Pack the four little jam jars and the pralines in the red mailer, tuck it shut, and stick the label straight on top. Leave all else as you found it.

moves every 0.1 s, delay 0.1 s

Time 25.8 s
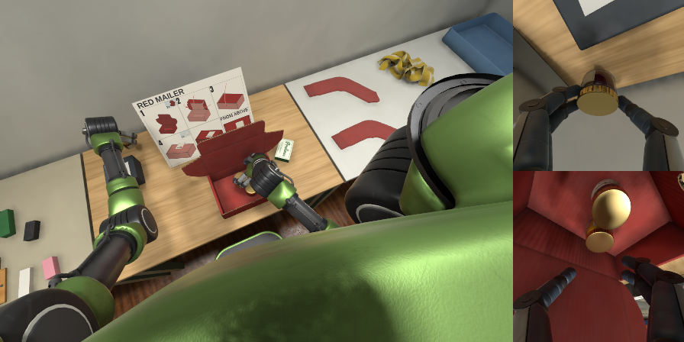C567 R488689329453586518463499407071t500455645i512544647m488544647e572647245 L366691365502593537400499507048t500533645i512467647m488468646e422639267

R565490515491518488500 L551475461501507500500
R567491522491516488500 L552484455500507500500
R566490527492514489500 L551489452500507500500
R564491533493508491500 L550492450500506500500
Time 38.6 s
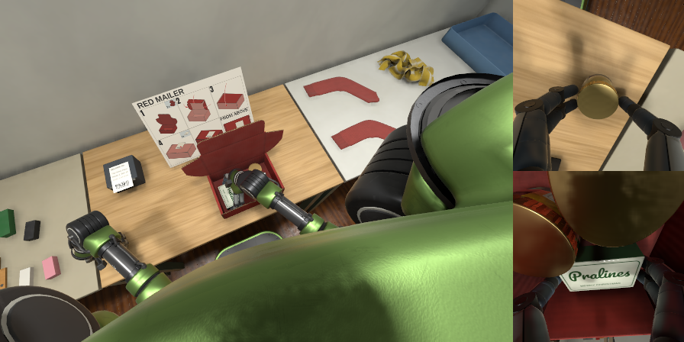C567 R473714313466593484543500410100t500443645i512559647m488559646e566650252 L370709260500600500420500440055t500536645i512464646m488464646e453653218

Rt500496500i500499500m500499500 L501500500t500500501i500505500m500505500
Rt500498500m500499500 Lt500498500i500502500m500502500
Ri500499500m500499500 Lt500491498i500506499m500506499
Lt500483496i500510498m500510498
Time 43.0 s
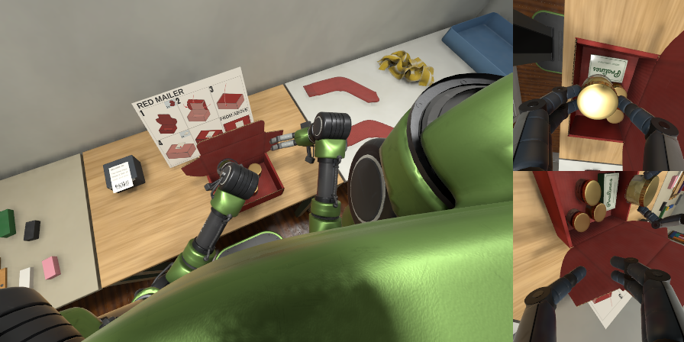C567 R521666345427567516433436463034t500474645i512525647m488525647e545651250 L482679311499600500455499589048t500533645i512468646m488468646e446653226

R539492530494524505500 L550502525500526499500
R540492531495525505500 L549504527500526499500
R540493531495525506500 L548509529500526500500
R541492531495525506500 L545513529500524500500
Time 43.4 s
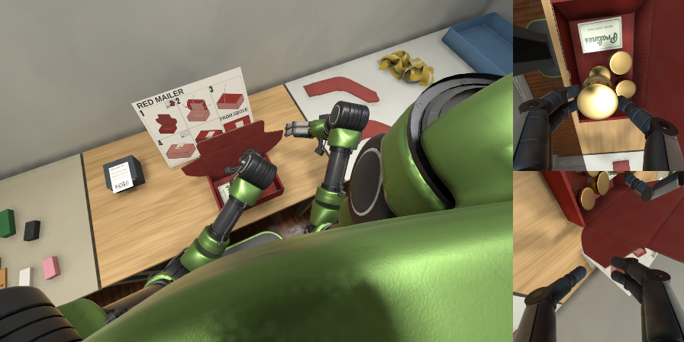C567 R533663356430564531430430487034t500474645i512525647m488525647e544653259 L499680320499600500482500598048t500533645i512468646m488468646e453652235

R541492532495524506500 L532511521500517499500
R541492533496524506500 L518506511501509499500
R541493533496524506500
R541493534496525507500 L500499499501501499500
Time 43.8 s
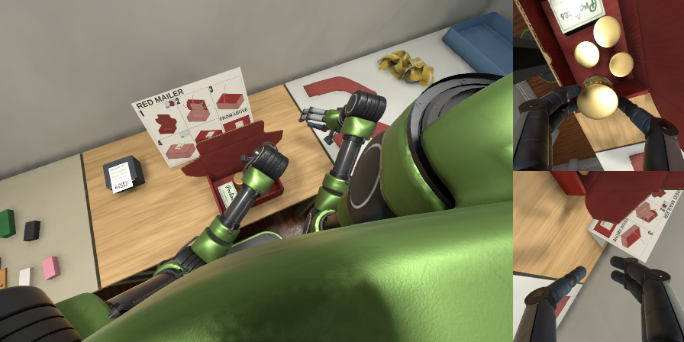C567 R547661367435561546435424509034t500474645i512525647m488525647e546653269 L509684326499600500501500600048t500533645i512468646m488468646e458650242

R542494535496525507500 L499499498
R540497535496524507500
R528505529496524507500
R512513518496524507500
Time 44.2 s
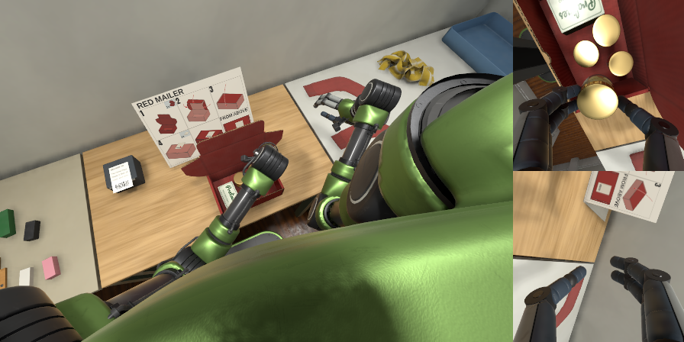C567 R561660379445559559447420529034t500474645i512525647m488525647e551652279 L509684326500600500501500600048t500533645i512468646m488468646e458650242

R487520500496525507500
R466524483496524507500
R451526471496524508500
R448526467497522507500
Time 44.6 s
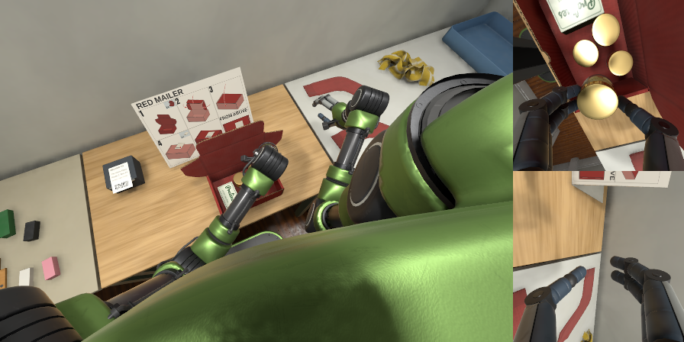C568 R557666380458558570464419545034t500474645i512525647m488525647e549653275 L509684326500600500501500600048t500533645i512468646m488468646e458650241

R461519474498516506500
R479511485
hold
hold
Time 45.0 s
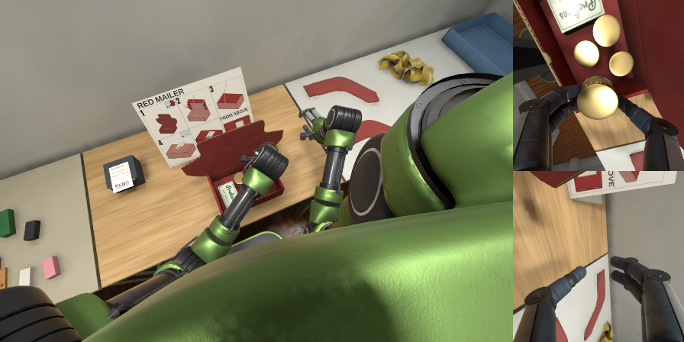C567 R546672373467557575477418552034t500474645i512525647m488525647e544653260 L509684327500600500501500600048t500533645i512468646m488468646e459650242

hold
hold
hold
hold
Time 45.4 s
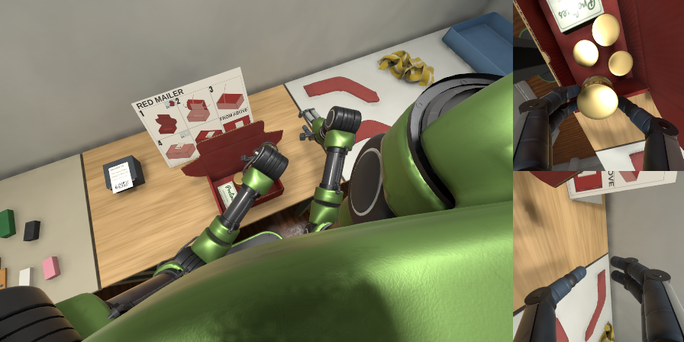C567 R546673373467557575477418553034t500474645i512525647m488525647e544653259 L509684326500600500501500600048t500533645i512468646m488468646e458650242

R498498498 L498499498
R498498498 L498499498
hold
R498499498
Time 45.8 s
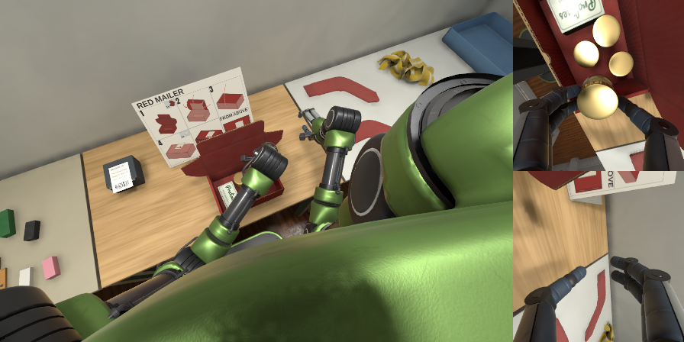C567 R545672373467557575477418553034t500474645i512525647m488525647e544653260 L508684326500600500501500600048t500533645i512468646m488468646e458650242

hold
hold
hold
L499518498
L499538498
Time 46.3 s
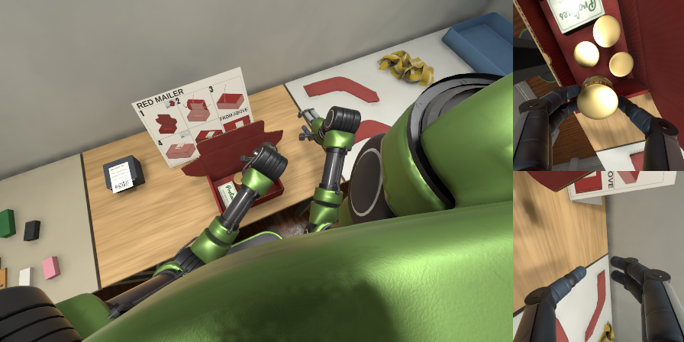C567 R545672373467557575477418553034t500474645i512525647m488525647e544653259 L508684326500600500501500600048t500533645i512468646m488468646e458650242

L499551497
L499551497
L499542498
L499534498
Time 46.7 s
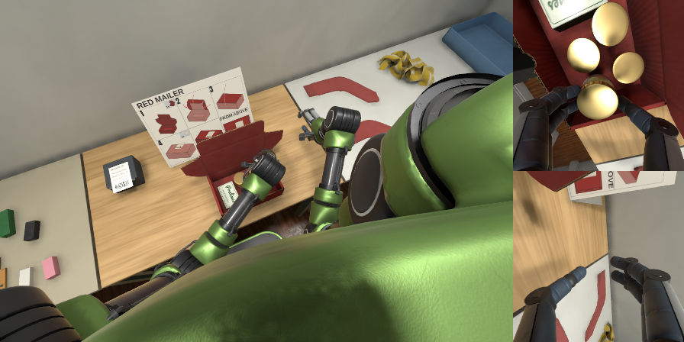C567 R545672373467557575477418553034t500474645i512525647m488525647e544653259 L508697326500600500501500600048t500533645i512468646m488468646e457651240

L499524499
L499517499t500488497i500510498m500510498
L500509499t500496499i500503499m500503499
L500504499t500501500i500499500m500499500
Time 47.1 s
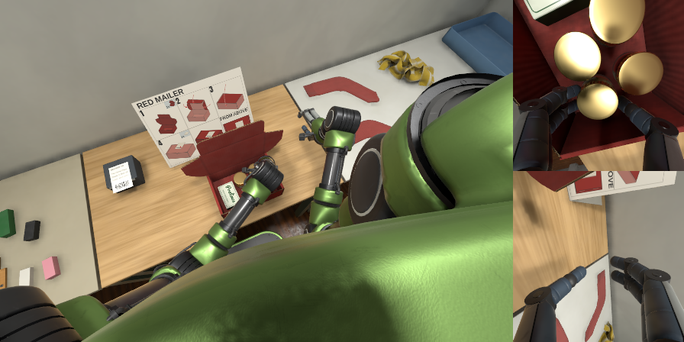C567 R545672373467557575477418553034t500474645i512525647m488525647e544653259 L508707326500600500501500600048t500533645i512468646m488468646e456651239

Lt500502500i500498500m500498500
Lt500503500i500497500m500497500
Li500497500m500497500
Lt500502500
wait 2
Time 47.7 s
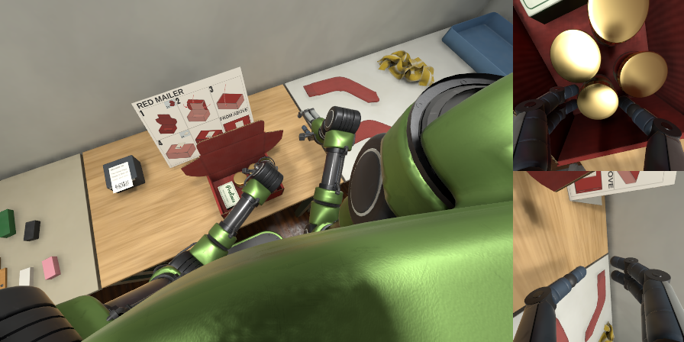C567 R545672373467557575477418553034t500474645i512525647m488525647e544653259 L508708326500600500501500600057t500537645i512463646m488464646e456651239

hold
hold
hold
hold
L500499500
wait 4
R500495499e500496500 L500496499e500496500
R500489499e500490500 L500490499e500490500
R500481499e500482500 L500481499e500482500
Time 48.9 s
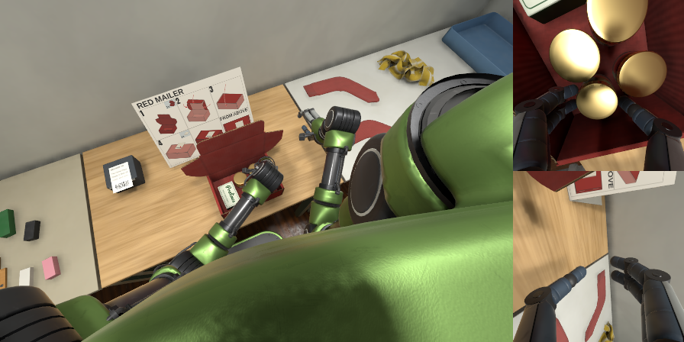C567 R545672373467557575477418553034t500474645i512525647m488525647e544653259 L508708326500600500501500600057t500537645i512463646m488464646e456651239

R499473498e500476501 L499473498e500476500
R499466498e501473502 L499466498e500473500
R499465498e501472502 L499466498e500472500
R500467499e500472502 L499468499e500472501
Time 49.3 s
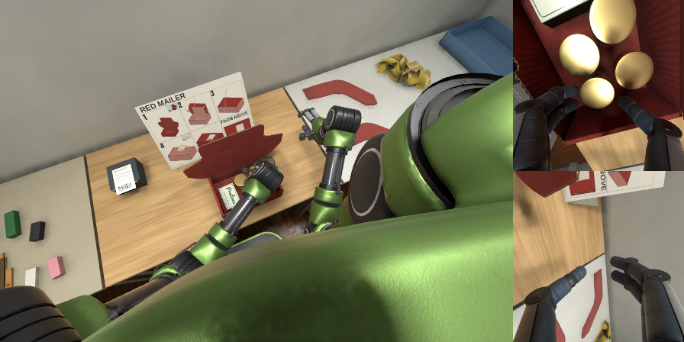C567 R545672373467557575477418553034t500474645i512525647m488525647e544653260 L508707326500600500501500600057t500537645i512463646m488464646e456651239

R500470499e500472501 L500471499e501472501
R500471499e500472501 L500472499e501472501
R499472499e500472500 L500472499e500472501
R499472499e500472500 L500472499e500472501
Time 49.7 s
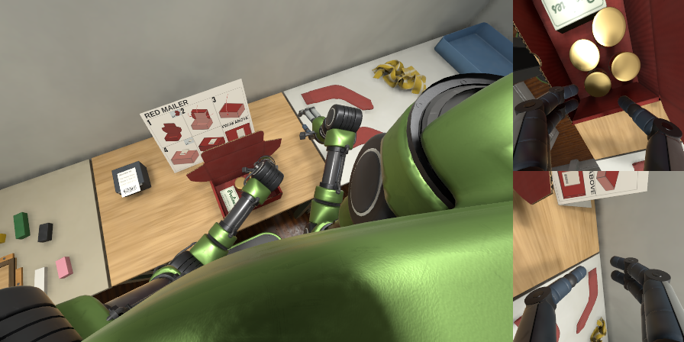C567 R545671373467557575477418553034t500474645i512525647m488525647e544653260 L508706326500600500501500600057t500537645i512463646m488464646e456651239

R499472499e500472500 L499472499e500472501
R500471498e500472500 L499471499e500472501
R500472498e500472500 L499472499e500472500
R500473498e500472500 L500473499e500472500
